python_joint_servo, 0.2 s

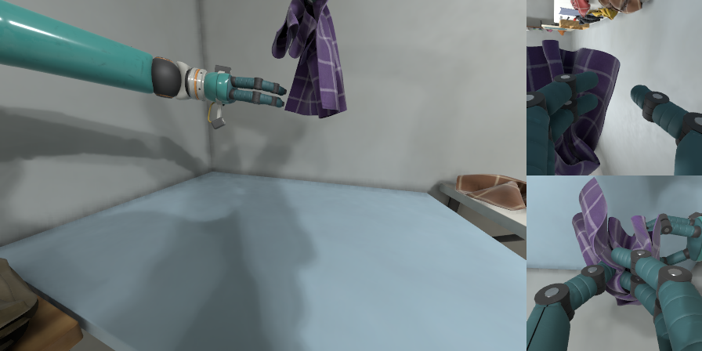R joints 154 61 -96 92 116 -91 -14, 500 -113 380, 30 -1 -95, 25 97 7, 0, tips 0 -6 147, 12 6 148, -12 6 148. L joints 103 47 -76 69 -7 49 2, 598 -71 247, -6 -99 -16, 100 -6 0, 30, tips 0 24 145, 12 -23 147, -12 -23 146. Torso joints 424. Base. Head -5 15. Camera 195 -8 185, 96 -9 -26, -9 -100 0
right.servo_j([2.680, 1.065, -1.667, 1.613, 2.020, -1.580, -0.246])
right.gripper.move(0.000)
right.move_thumb(0.000, -0.006, 0.147)
right.move_index(0.012, 0.006, 0.148)
right.move_middle(-0.012, 0.006, 0.148)
left.servo_j([1.790, 0.819, -1.329, 1.198, -0.117, 0.864, 0.042])
left.gripper.move(0.030)
left.move_thumb(0.000, 0.024, 0.145)
left.move_index(0.012, -0.023, 0.147)
left.move_middle(-0.012, -0.023, 0.146)
torso.move(0.424)
base.move(0.000, 0.000, 0.000)
head.move(-0.088, 0.260)

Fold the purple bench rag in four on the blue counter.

right.move_thumb(0.000, 0.025, 0.126)
right.move_index(0.012, -0.021, 0.133)
right.move_middle(-0.012, -0.021, 0.132)
left.servo_j([1.793, 0.796, -1.330, 1.193, -0.121, 0.846, 0.043])
left.gripper.move(0.021)
left.move_thumb(0.000, 0.021, 0.144)
left.move_index(0.012, -0.020, 0.146)
left.move_middle(-0.012, -0.021, 0.145)
base.move(0.000, 0.000, 0.001)
head.move(-0.090, 0.260)
